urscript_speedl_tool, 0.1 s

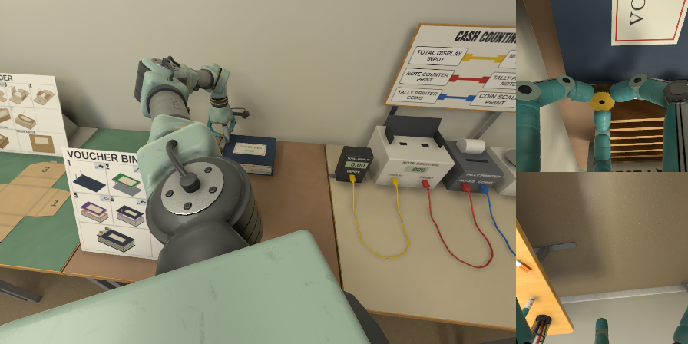R 436 443 -679, 0 100 0, 71 0 70, 142, tips 0 -101 134, 88 51 134, -88 50 134. L -132 576 714, 0 100 0, 36 0 -93, 20, tips 0 18 131, 15 -9 131, -16 -9 131. Base. Head 72 47. Camera 643, 0 74 68, 100 0 0

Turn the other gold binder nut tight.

speedl(in_tool([0.000, 0.000, 0.000, 0.00, 0.00, 0.00]), a=5) # right
rq_move(0) # right
set_thumb([0.000, 0.000, 0.000]) # right
set_index([0.000, 0.000, 0.000]) # right
set_middle([0.000, 0.000, 0.000]) # right
speedl(in_tool([0.000, 0.000, 0.000, 0.00, 0.00, 0.00]), a=5) # left
rq_move(246) # left
set_thumb([0.000, 0.000, 0.000]) # left
set_index([0.000, 0.000, 0.000]) # left
set_middle([0.000, 0.000, 0.000]) # left
set_base([0.000, 0.000, 0.00])
set_head([0.00, 0.00])
